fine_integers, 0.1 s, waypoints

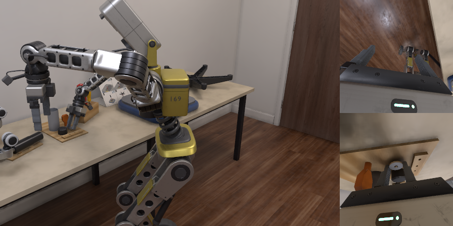R 457 -438 689, 31 36 -88, -77 64 0, 34. L 388 382 1086, 0 0 -100, 0 -100 0, 110. Base. Camera 107 1427 1528, -10 -92 -38, -99 10 2
45675,-43824,68858,-11322,24287,2817,3424,38812,38200,108639,-31414,-26,-16,11000,0,0,0

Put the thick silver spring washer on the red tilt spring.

45661,-43823,68889,-11336,24322,2840,2425,38815,38136,108691,-31414,-26,-16,11000,0,7,-2
